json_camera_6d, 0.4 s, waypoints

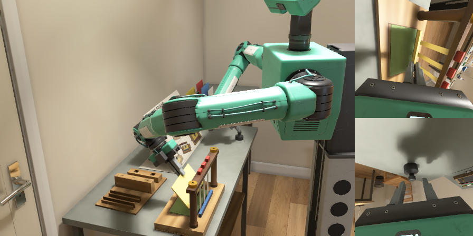R 306 55 1924, 58 51 64, -60 -26 76, 42. L 13 205 1347, 62 78 5, 70 -52 -49, 3. Base. Camera 802, -3 -94 -35
{"right": {"position": [0.306, 0.055, 1.924], "rotation": [-0.547, 0.823, -0.156, -0.602, -0.257, 0.756], "gripper": 0.042}, "left": {"position": [0.013, 0.205, 1.347], "rotation": [0.353, -0.340, 0.872, 0.698, -0.525, -0.487], "gripper": 0.003}, "base": [0.000, 0.000, 0.000]}

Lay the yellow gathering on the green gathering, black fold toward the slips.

{"right": {"position": [0.307, 0.055, 1.925], "rotation": [-0.547, 0.823, -0.156, -0.602, -0.257, 0.756], "gripper": 0.042}, "left": {"position": [0.022, 0.217, 1.348], "rotation": [0.339, -0.344, 0.875, 0.696, -0.534, -0.480], "gripper": 0.005}, "base": [0.000, 0.000, 0.000]}
